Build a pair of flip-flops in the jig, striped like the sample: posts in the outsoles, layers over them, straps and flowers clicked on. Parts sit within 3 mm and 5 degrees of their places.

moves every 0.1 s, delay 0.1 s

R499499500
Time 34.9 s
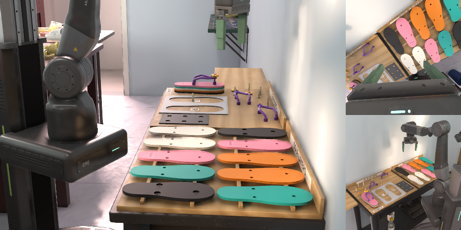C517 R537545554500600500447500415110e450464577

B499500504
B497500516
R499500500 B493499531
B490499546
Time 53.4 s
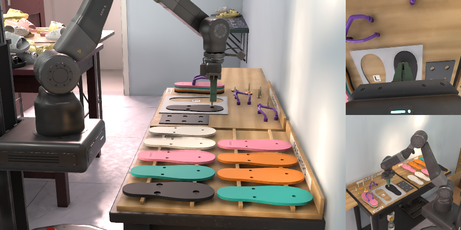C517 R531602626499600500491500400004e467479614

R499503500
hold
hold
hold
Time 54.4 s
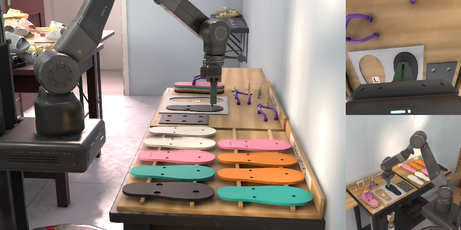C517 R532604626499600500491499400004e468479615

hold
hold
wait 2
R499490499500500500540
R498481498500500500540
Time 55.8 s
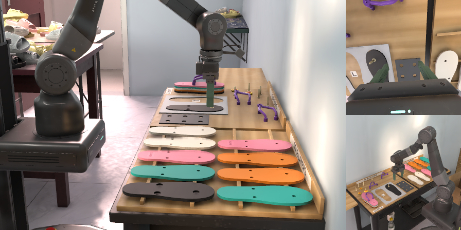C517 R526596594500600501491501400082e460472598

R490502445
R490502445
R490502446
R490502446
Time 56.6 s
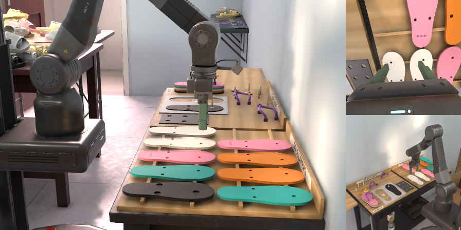C517 R518598547500600501491501400082e461473577

R490502446
R490502446
R491502446
R491502446
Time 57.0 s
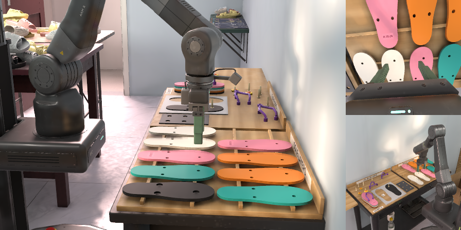C517 R514599524500600501490501400082e463476566

R490502447
R490502447
R490502447
R490502447
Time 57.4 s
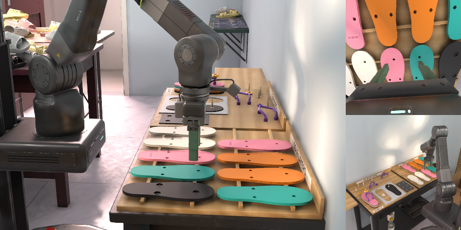C517 R510600500500600501490501400082e464481553

R490502446
R490502447
R491502452
R492501459
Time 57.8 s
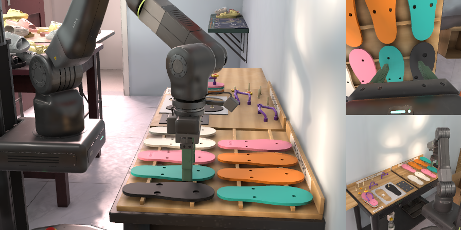C517 R506602478500600501490501400082e465488540

R494501471
R496502482
R498501492
hold
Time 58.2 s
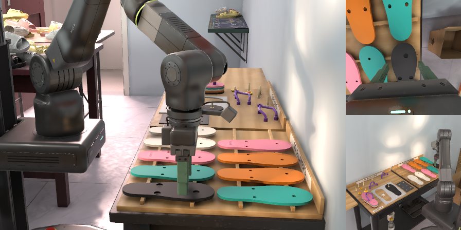C517 R505603468500600500490500400082e465492534

hold
hold
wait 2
R500499502
R500499503
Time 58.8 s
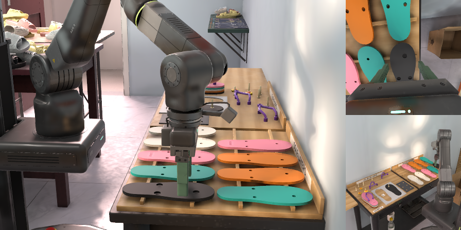C517 R505603469500600500490500400082e465492534

R499499502
hold
hold
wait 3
R500504500
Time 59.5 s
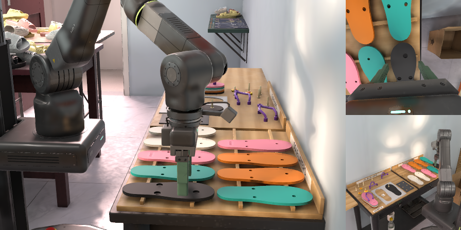C517 R505603469500600500490500400082e465492534

R500508500
R500509500500499500500
R500506501
hold
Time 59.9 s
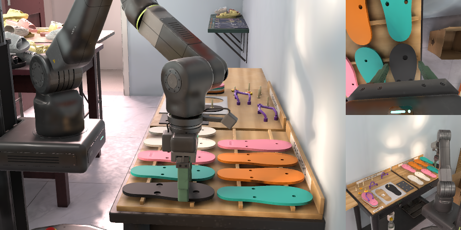C517 R505606469500600500491500400082e466493533

hold
R499499501500500500489
hold
hold
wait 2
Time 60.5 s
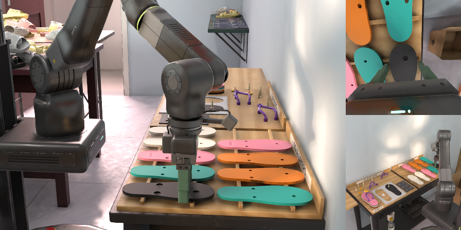C517 R505606469500600500491500400076e466494533

hold
hold
R499499500500500499494
hold
R500499501
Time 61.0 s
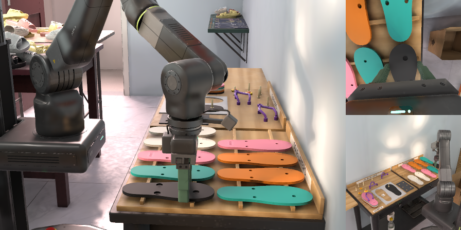C517 R505606468500600500491500400075e466494533

hold
hold
hold
R499492502
R499486505
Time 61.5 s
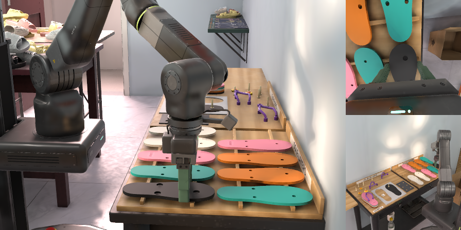C517 R505606469500600500491500400075e466493533

R501485514
R502488525
R504490539
R505491550
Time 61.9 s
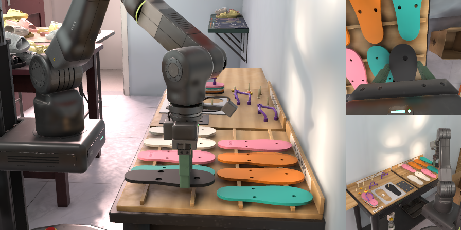C517 R506600479501600500491500400075e464487541

R506492556
R506494557
R506495557
R506496557
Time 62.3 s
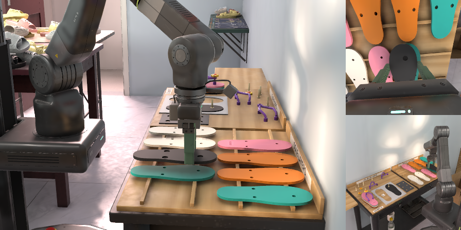C517 R509598503500600500491500400075e462479555

R507497557
R506497557
R506497557
R506497557
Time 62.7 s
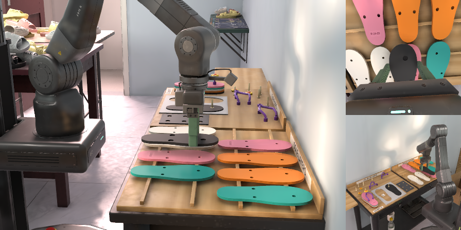C517 R512597527500600500491500400075e460474568

R506497557
R506497557
R506497557
R506498556
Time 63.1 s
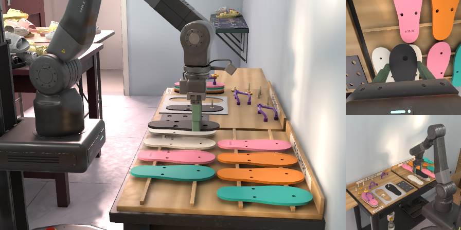C517 R515596551500600500491500400075e457471580

R507498556
R507498557
R506497557
R506497556
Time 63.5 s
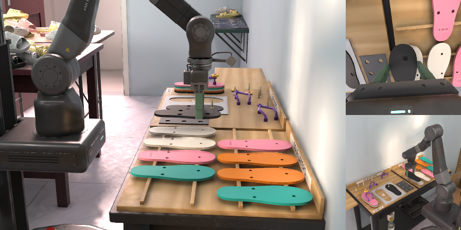C517 R518595575501600500491500400075e456470590

R506497556
R507498556
R507498557
R507497557
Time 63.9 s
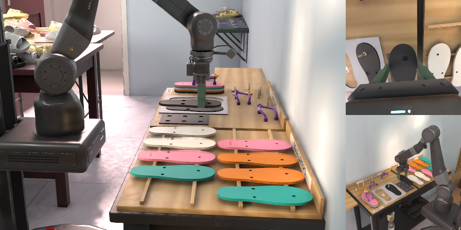C517 R521595599500600500491500400075e455470600

R507497556
R507498556
R507500556
R507501556
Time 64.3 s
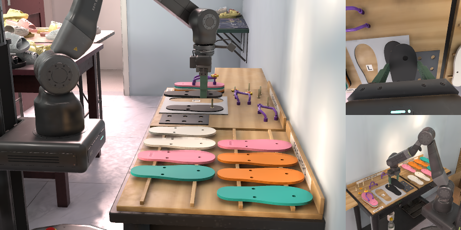C517 R524594624501600500491500400075e457472610

R506505555
R506509554
R505515547
R504520537501501501500
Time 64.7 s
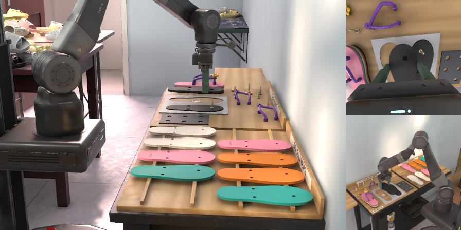C517 R527598646500600500491500400075e461478622

R503520522
R501516509
R499509501
R499502499
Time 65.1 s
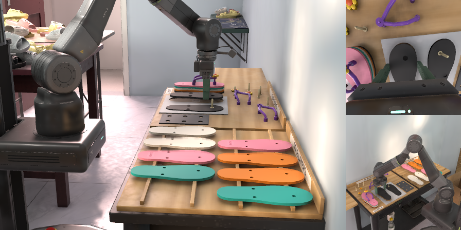C517 R527605653499600501490500400075e465483627

hold
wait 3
R499499498
hold
R499499498
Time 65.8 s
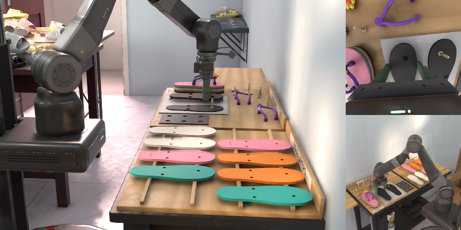C517 R527605652500600501490500400075e465482627

hold
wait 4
R499502499
R499504499500499499500
R499506499
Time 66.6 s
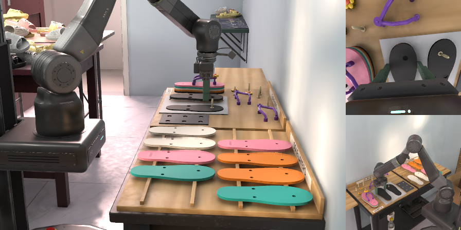C517 R527606652500600500491500400075e466483628

R499505500500500500500
R499503500
hold
hold
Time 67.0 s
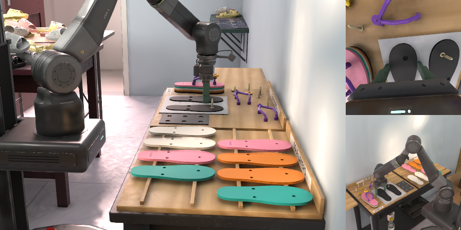C517 R527608652500600500491500400075e467484628

R499499499500500500510
hold
hold
hold
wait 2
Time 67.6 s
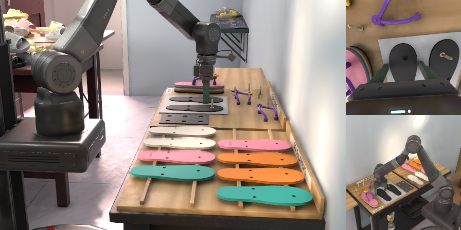C517 R527608652500600500491500400085e466484628

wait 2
R501489500500500500460
R505478503500500500460
R518474512500500500460
R532477521
R540485527500500500460
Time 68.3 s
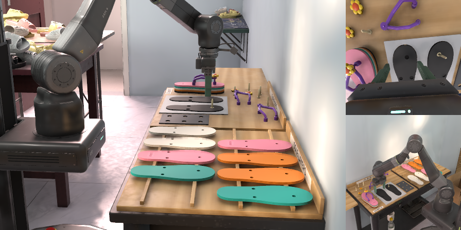C517 R533600656500600500491500400055e467484629

R542492528500500499475
R539497527
R534499523
R524501516
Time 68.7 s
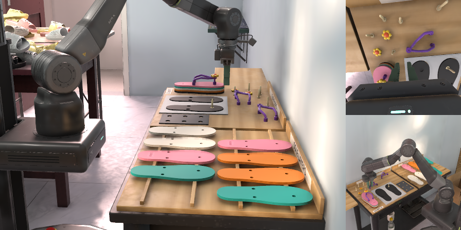C517 R550597668500600499491499400020e477495635

R515502509
R506500504
R501499501
hold
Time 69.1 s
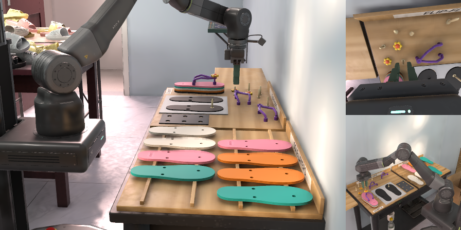C517 R556598672500600500491500400020e479499637

hold
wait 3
R499507499
R499515499
R499516499
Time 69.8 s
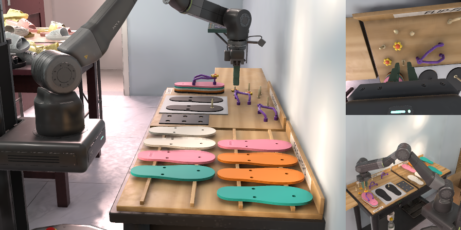C517 R556601672500600500491500400020e480500638

R499512499
hold
R499501499
hold
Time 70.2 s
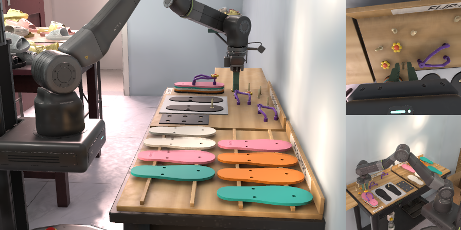C517 R556604671500600500491500400020e481501638

R499499500500500500480
hold
hold
hold
hold
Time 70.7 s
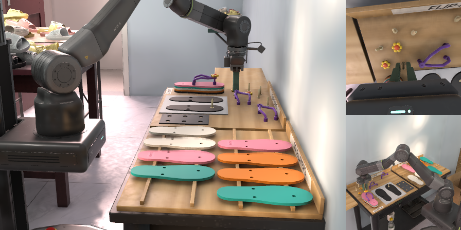C517 R556604672500600499491500400005e481501639

hold
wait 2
R499492498
R497485496
R490484490
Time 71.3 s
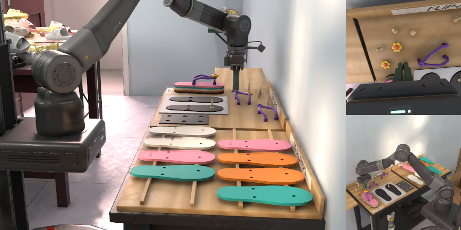C517 R555602671500600500491500400004e480500638

R481487482
R471492472
R464495465
R463498464
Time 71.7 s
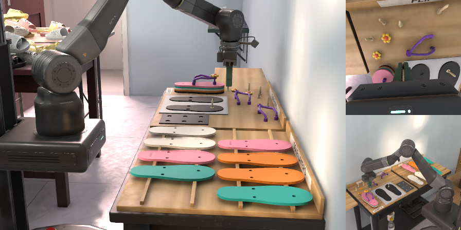C517 R545598660501600500491500400004e472489631

R467500468
R476501477
R485500485
R493500493
